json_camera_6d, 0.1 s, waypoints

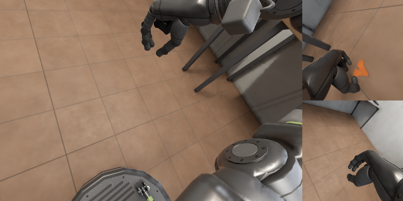R 9 -122 319, -32 40 86, -79 -62 0, 13, tips 15 33 124, 24 61 125, 7 60 125, -10 40 66, -22 39 60. L -572 609 630, -25 47 85, 97 7 24, 23, tips 16 -20 106, 17 -73 107, 6 -44 74, -10 -40 66, -21 -39 59. Base. Head -40 41. Camera 996, 32 -40 -86
{"right": {"position": [0.009, -0.122, 0.319], "rotation": [-0.529, 0.677, -0.511, -0.787, -0.617, -0.003], "gripper": 0.013, "thumb": [0.015, 0.033, 0.124], "index": [0.024, 0.061, 0.125], "middle": [0.007, 0.060, 0.125], "ring": [-0.010, 0.040, 0.066], "little": [-0.022, 0.039, 0.060]}, "left": {"position": [-0.572, 0.609, 0.630], "rotation": [-0.059, -0.878, 0.475, 0.968, 0.066, 0.243], "gripper": 0.023, "thumb": [0.016, -0.020, 0.106], "index": [0.017, -0.073, 0.107], "middle": [0.006, -0.044, 0.074], "ring": [-0.010, -0.040, 0.066], "little": [-0.021, -0.039, 0.059]}, "base": [0.000, 0.000, 0.000], "head": [-0.697, 0.715]}

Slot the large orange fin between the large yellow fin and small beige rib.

{"right": {"position": [0.010, -0.122, 0.319], "rotation": [-0.534, 0.677, -0.507, -0.784, -0.621, -0.002], "gripper": 0.013, "thumb": [0.015, 0.033, 0.124], "index": [0.024, 0.061, 0.125], "middle": [0.007, 0.061, 0.125], "ring": [-0.010, 0.040, 0.066], "little": [-0.021, 0.039, 0.060]}, "left": {"position": [-0.579, 0.619, 0.648], "rotation": [-0.054, -0.876, 0.479, 0.967, 0.073, 0.243], "gripper": 0.022, "thumb": [0.016, -0.020, 0.106], "index": [0.017, -0.074, 0.107], "middle": [0.006, -0.044, 0.075], "ring": [-0.010, -0.040, 0.066], "little": [-0.021, -0.039, 0.059]}, "base": [0.000, 0.000, 0.000], "head": [-0.696, 0.723]}
